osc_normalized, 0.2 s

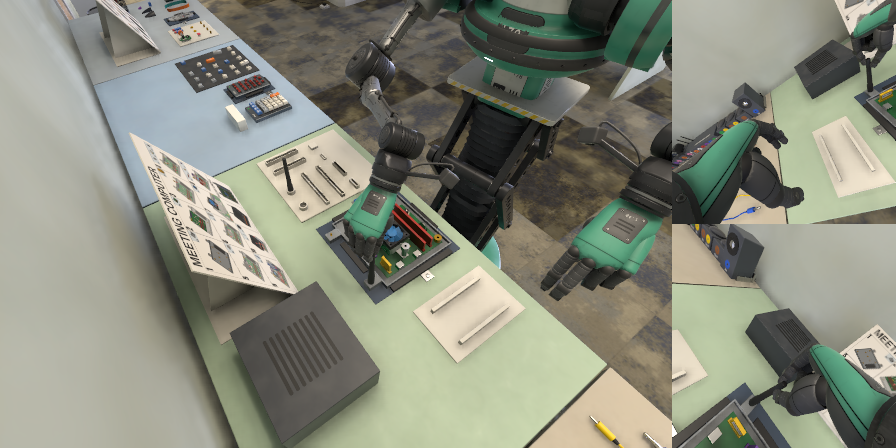R 558 53 126, 9 4 -100, 97 22 9, 1, tips 16 36 125, 16 58 125, 6 45 69, -10 42 62, -21 41 56. L 413 328 212, 0 -1 -100, -100 1 0, 68, tips 16 -5 125, 23 -88 126, 6 -89 126, -10 -40 66, -21 -39 59. Base. Camera 846 295 703, -39 -47 -79, -72 69 -5

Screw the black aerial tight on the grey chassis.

[0.000, 0.000, 0.000, 0.000, 0.000, 0.000, 0.87, -0.004, -0.019, 0.001, 0.002, 0.020, 0.001, 0.000, 0.000, 0.000, 0.000, 0.000, 0.000, 0.000, 0.000, 0.000, 0.000, 0.000, 0.000, 0.000, 0.000, 0.000, -0.42, 0.000, 0.000, 0.000, 0.000, 0.000, 0.000, 0.000, 0.000, 0.000, 0.000, 0.000, 0.000, 0.000, 0.000, 0.000, 0.000, 0.000, 0.000]
